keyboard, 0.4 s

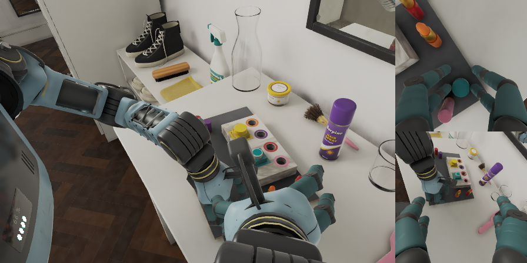R 60 321 199, 17 66 73, 95 -32 6, 112, tips 19 -66 131, 19 66 131, -19 66 131, -19 -66 131. L 23 536 315, 36 93 -9, -25 0 -97, 32, tips 19 24 131, 19 -24 132, -19 -25 131, -19 24 131. Camera 572, -7 69 72, 99 10 0

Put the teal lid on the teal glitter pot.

L> f1 w1 x15 thumb 0 -6 0 index 0 7 0 middle 0 -2 0
